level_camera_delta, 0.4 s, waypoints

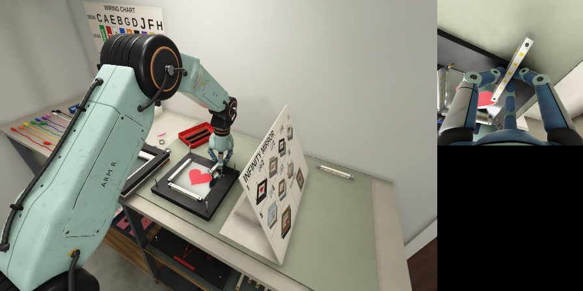R 23 557 608, 0 100 0, 85 -1 -53, 14, tips 0 -18 147, 10 7 147, -13 8 147. Base. Camera 1445, 2 61 79, 100 -3 0

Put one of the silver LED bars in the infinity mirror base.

R500491500500500500486t500519491i484487488m517488490 B500500500
